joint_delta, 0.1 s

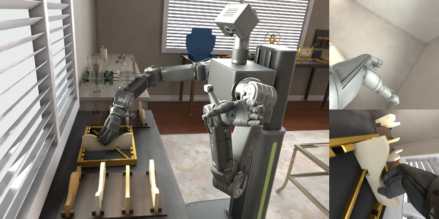R joints 80 26 -92 86 73 -34 -40, 634 20 819, 57 2 -82, -6 100 -1, 7, tips 13 29 104, 18 49 105, 4 49 105, -11 48 102, -23 45 92. L joints 16 12 29 146 121 62 -88, 350 509 1147, 67 72 17, 71 -57 -41, 81, tips 13 10 103, 18 -89 104, 3 -90 105, -11 -90 102, -24 -88 86. Torso joints 617. Base. Camera 592 966 1331, -19 -91 -36, -98 19 6

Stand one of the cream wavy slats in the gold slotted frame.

R482505496517420519548493t500515495i499491497m500496498r500498499 L500500499499498500501500 B500500500
